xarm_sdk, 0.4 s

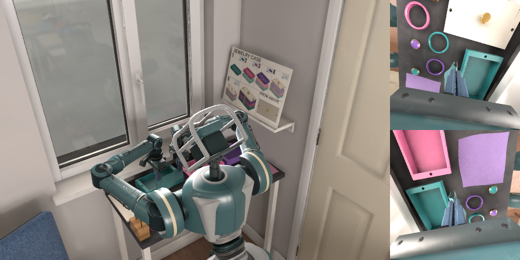R 438 -72 135, 0 0 -100, -100 -8 0, 2. L 433 56 134, 0 1 -100, 100 7 0, 2. Base. Camera -838 612 1240, 73 -45 -52, -53 -85 -2
right.set_servo_cartesian([438.5, -72.4, 135.3, 179.8, 0.1, -85.5])
right.set_gripper_position(18)
left.set_servo_cartesian([432.8, 55.8, 134.5, -179.9, -0.4, 94.2])
left.set_gripper_position(15)
base.move(0.0, 0.0, 0.0)

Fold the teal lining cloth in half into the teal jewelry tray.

right.set_servo_cartesian([438.7, -74.0, 135.3, 179.8, 0.1, -85.4])
right.set_gripper_position(0)
left.set_servo_cartesian([432.7, 55.7, 134.6, -180.0, -0.6, 94.3])
left.set_gripper_position(6)
base.move(-0.1, -0.6, -0.1)
